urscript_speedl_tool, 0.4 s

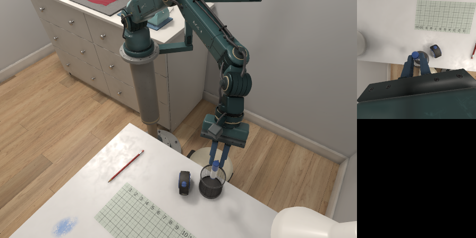R 100 561 305, -13 91 -39, -95 0 32, 17. Camera 789, -1 78 63, 100 1 0

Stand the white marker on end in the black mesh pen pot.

speedl(in_tool([-0.068, 0.000, 0.147, 0.01, 0.00, 0.00]), a=5)
rq_move(252)
